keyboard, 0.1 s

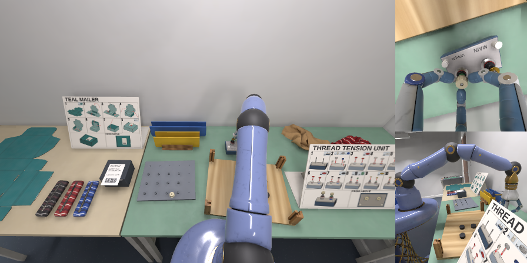R 260 711 675, 0 100 -1, -62 1 78, 29, tips 0 -22 133, 20 11 133, -19 12 132. Base. Camera 788, 0 69 72, 100 0 0

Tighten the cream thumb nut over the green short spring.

> f1 q11 x1
